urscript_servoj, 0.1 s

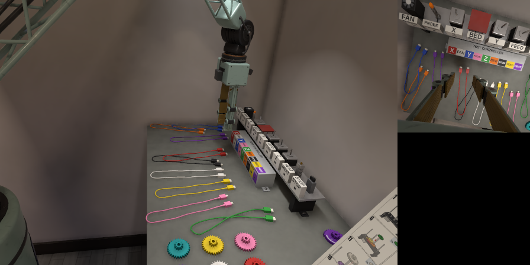R joints 11 42 92 0 47 29, 845 -162 147, -2 0 -100, -64 -77 1, 60. Torso joints 166. Base. Camera -18 -588 573, 75 48 -45, 56 -82 8
servoj([0.1940, 0.7407, 1.6093, -0.0077, 0.8122, 0.5081])
rq_move(168)
set_torso([0.166])
set_base([0.000, 0.000, 0.0000])

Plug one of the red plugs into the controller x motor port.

servoj([0.1919, 0.7652, 1.5906, 0.0045, 0.7885, 0.4878])
rq_move(169)
set_base([0.000, 0.000, -0.0001])
